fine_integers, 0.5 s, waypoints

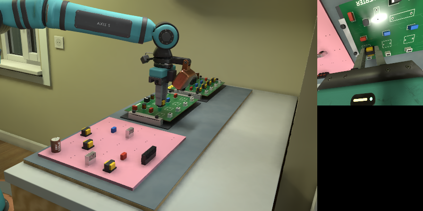R 684 260 83, 0 -1 -100, 15 99 -1, 27. Camera 975 -674 409, -29 90 -33, 95 32 5
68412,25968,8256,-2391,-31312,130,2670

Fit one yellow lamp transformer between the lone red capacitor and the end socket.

71152,40623,8193,-2395,-31325,5,45
